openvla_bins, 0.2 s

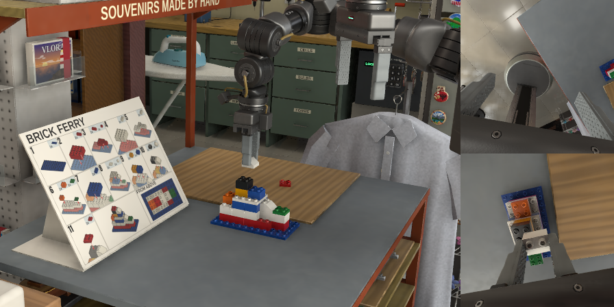R 47 10 1593, -4 95 30, 42 -25 87, 30. L 210 -113 1093, -3 95 30, -31 -29 91, 110. Base. Camera 639, 3 -95 -30

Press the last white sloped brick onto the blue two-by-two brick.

136 133 112 128 129 128 42 128 128 128 128 128 128 255 128 128 128
